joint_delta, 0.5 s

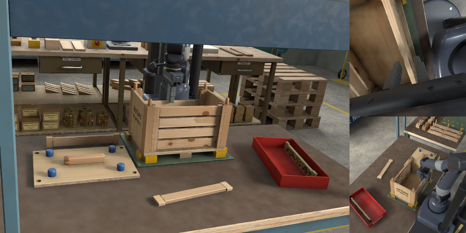R joints 26 -2 127 0 55 -116, 255 -94 172, 0 0 -100, -100 0 0, 28. Torso joints 481. Base. Camera 1649 -642 635, -87 36 -34, 35 93 10

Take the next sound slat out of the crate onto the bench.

R501541527501430498500 B500500500
